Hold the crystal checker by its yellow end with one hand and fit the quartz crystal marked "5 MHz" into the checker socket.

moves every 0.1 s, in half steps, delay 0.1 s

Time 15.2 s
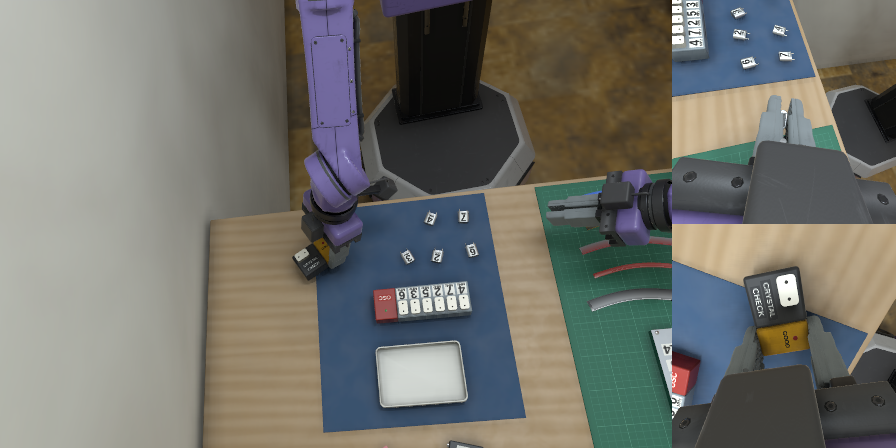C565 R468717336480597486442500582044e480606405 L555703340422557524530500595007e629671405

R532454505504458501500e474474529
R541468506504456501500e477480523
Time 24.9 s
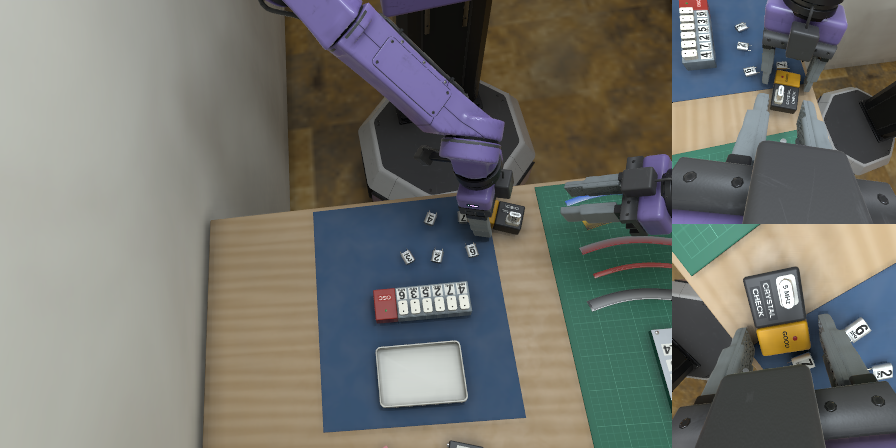C565 R535722349520598493469499405064e468620393 L558692339422557525529499596029e630665405

R500490500
R500472500e485494506
R500446500e478484515
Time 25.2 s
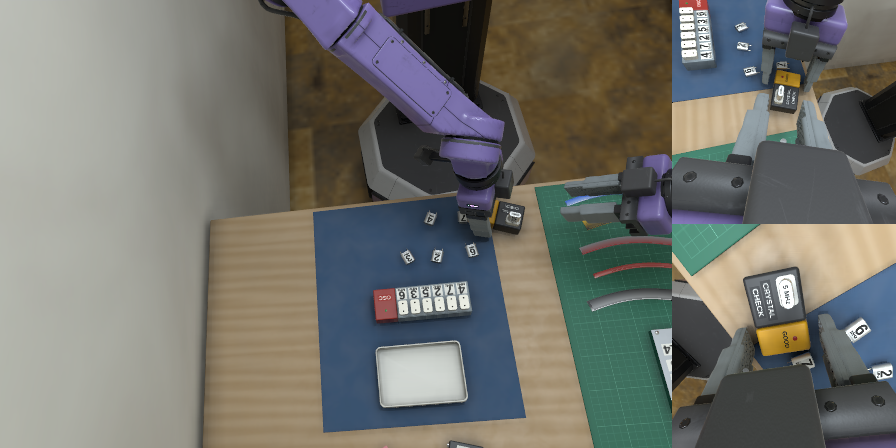C565 R535721349520598493469499405064e467619393 L558693339422557525529499596029e630665405

R499424503
R501412502
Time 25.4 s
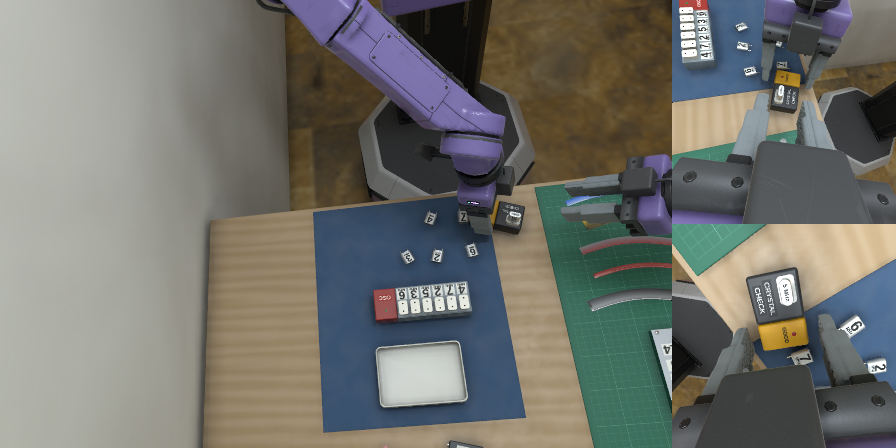C565 R535717349520598493469499405064e466619394 L558693339422557525529499596029e630665405

R501410502
R500418500
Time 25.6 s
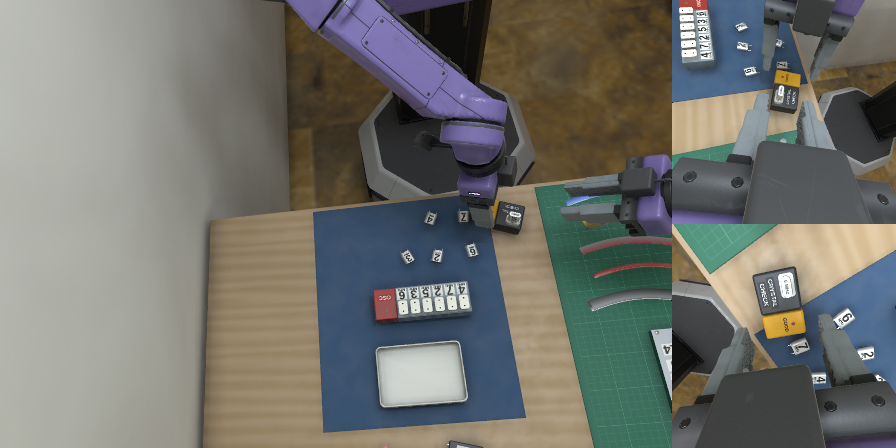C565 R535708350520598493469499405064e463614398 L558692339422557525529499596029e630665405

R500430500
R499450498
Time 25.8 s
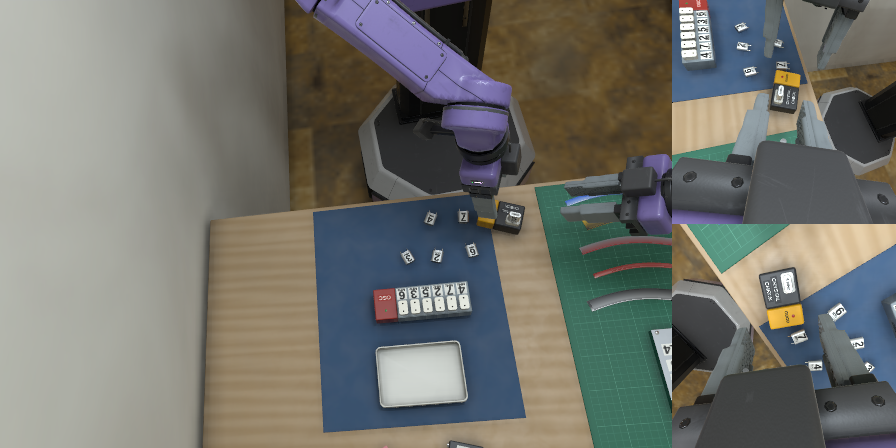C565 R535700350520598493469499405064e462612400 L558692339422557525529499596029e630665405

R500472500
hold
